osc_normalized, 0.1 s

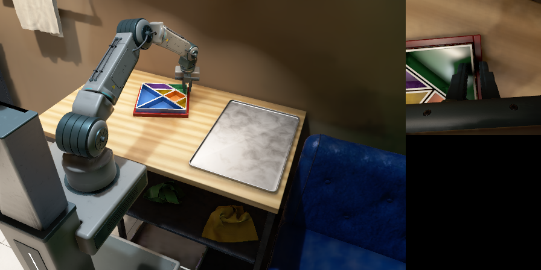R 759 -2 36, 21 11 -97, 39 -92 -2, 16. Base. Camera -472 -555 834, 73 27 -63, 38 -92 4

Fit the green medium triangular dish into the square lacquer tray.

[-0.005, 0.000, 0.012, 0.000, 0.000, 0.000, 0.72, 0.000, 0.000, 0.000]
